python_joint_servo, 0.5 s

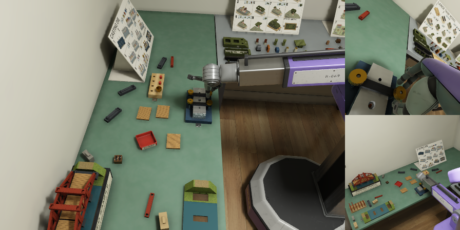R joints 3 78 137 -36 -89 107, 638 -142 77, -1 1 -100, -27 -96 0, 31, tips 14 24 122, 24 71 123, 6 70 122, -8 28 70, -18 31 62. Torso joints 702. Base. Camera 758 807 975, 3 -66 -75, -100 -7 2
arm.servo_j([0.053, 1.370, 0.137, -0.623, -1.547, 1.859])
arm.gripper.move(0.031)
arm.move_thumb(0.014, 0.024, 0.122)
arm.move_index(0.024, 0.071, 0.123)
arm.move_middle(0.006, 0.070, 0.122)
arm.move_ring(-0.008, 0.028, 0.070)
arm.move_little(-0.018, 0.031, 0.062)
torso.move(0.702)
base.move(0.000, 0.000, 0.000)

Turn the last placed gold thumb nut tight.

arm.servo_j([0.078, 1.347, 0.074, -0.652, -1.158, 1.386])
arm.move_thumb(0.014, 0.025, 0.122)
arm.move_index(0.023, 0.071, 0.123)
arm.move_middle(0.006, 0.071, 0.122)
arm.move_ring(-0.009, 0.031, 0.078)
arm.move_little(-0.018, 0.033, 0.070)
